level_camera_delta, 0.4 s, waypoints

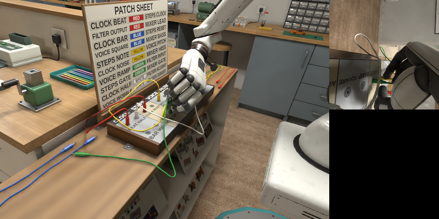R 32 355 618, -68 71 -18, 26 0 -97, 7, tips 24 46 154, 25 88 157, 9 61 104, -14 57 94, -31 56 83. Base. Camera 421, 3 51 86, 100 -6 0

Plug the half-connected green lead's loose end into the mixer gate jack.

R517451503508509504499t500500500i500500500m500501501r500500500l501499502 B500500500
